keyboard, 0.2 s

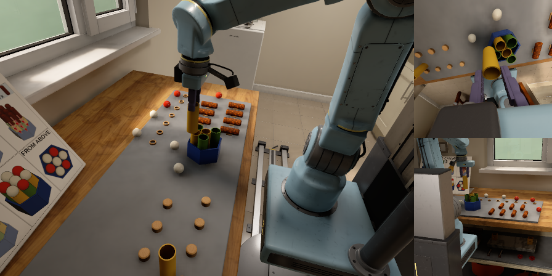R -13 282 523, -1 100 1, 24 0 97, 29. Base. Camera 495, 5 59 81, 100 -8 0

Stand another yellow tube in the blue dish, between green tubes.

> d20 r5 w5 x3
